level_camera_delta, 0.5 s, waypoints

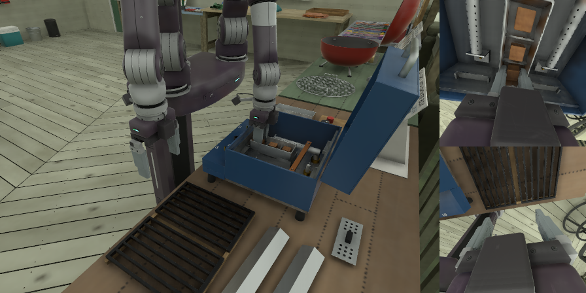R -143 377 499, 1 100 1, -53 1 -85, 94. L 134 471 728, 1 100 0, -53 0 -85, 29. Base. Camera 594, 0 56 83, 100 0 0

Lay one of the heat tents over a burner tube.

R513506492500491500486 L500491501500500500499 B500500500
